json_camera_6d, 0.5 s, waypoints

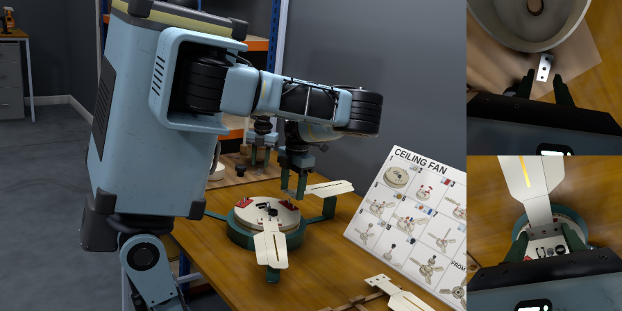R 170 103 1379, -6 94 33, 51 32 -80, 64. L 101 27 1787, -6 94 33, 94 17 -30, 37. Base. Camera 668, 6 -94 -34
{"right": {"position": [0.170, 0.103, 1.379], "rotation": [0.859, -0.119, 0.498, 0.508, 0.318, -0.801], "gripper": 0.064}, "left": {"position": [0.101, 0.027, 1.787], "rotation": [0.341, -0.288, 0.895, 0.938, 0.166, -0.304], "gripper": 0.037}, "base": [0.000, 0.000, 0.000]}

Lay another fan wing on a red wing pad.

{"right": {"position": [0.167, 0.111, 1.381], "rotation": [0.860, -0.120, 0.497, 0.507, 0.329, -0.797], "gripper": 0.050}, "left": {"position": [0.101, 0.027, 1.786], "rotation": [0.341, -0.288, 0.895, 0.938, 0.166, -0.304], "gripper": 0.037}, "base": [0.000, 0.000, 0.000]}
